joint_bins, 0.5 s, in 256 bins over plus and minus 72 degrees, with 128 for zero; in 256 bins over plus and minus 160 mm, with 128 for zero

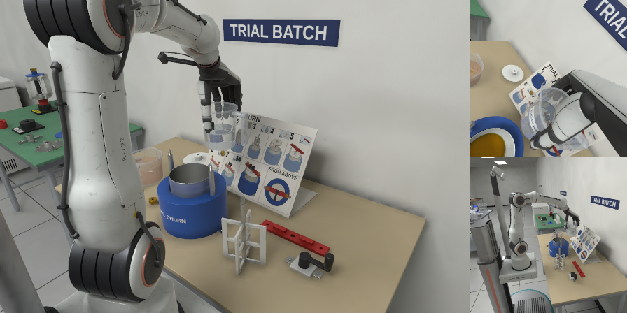R joints -26 1 104 -14 45 -9, 580 265 310, 0 -1 -100, 92 40 -1, 104, tips 22 1 179, 30 125 178, 6 129 179, -18 123 173, -39 124 155. Torso joints 458. Base. Camera -113 -390 641, 69 58 -44, 63 -78 -3

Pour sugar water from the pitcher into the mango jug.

112 145 107 130 132 122 167 128 128 128 128 128 128 128 128 128 128 128 128 128 128 128 128 128 128 128
